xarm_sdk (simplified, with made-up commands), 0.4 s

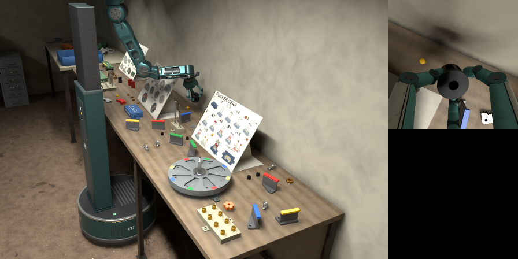R 532 -113 124, 40 7 -91, -12 -99 -12, 38, tips 0 -25 151, 25 15 151, -23 13 151. Base. Camera -540 -1937 878, 46 78 -42, 87 -49 3
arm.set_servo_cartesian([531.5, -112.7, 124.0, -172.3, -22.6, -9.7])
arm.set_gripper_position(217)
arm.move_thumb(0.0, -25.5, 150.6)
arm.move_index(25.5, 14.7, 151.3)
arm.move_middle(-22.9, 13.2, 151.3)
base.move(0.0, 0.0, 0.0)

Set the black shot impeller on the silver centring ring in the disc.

arm.set_servo_cartesian([534.9, -99.9, 149.4, -173.5, -23.1, -5.7])
arm.set_gripper_position(131)
arm.move_thumb(0.0, -17.1, 147.7)
arm.move_index(3.5, 4.7, 142.3)
arm.move_middle(-3.9, 9.2, 143.3)
